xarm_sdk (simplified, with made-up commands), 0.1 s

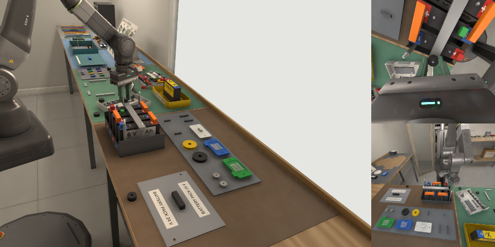R 480 -92 975, 0 0 -100, -97 -23 0, 27. Base. Camera -27 -1010 1433, 60 64 -48, 75 -66 8
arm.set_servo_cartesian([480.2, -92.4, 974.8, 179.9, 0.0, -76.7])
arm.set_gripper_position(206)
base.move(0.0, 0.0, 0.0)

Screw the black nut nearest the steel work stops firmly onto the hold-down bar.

arm.set_servo_cartesian([480.7, -92.6, 974.3, 180.2, 0.2, -105.9])
arm.set_gripper_position(3)
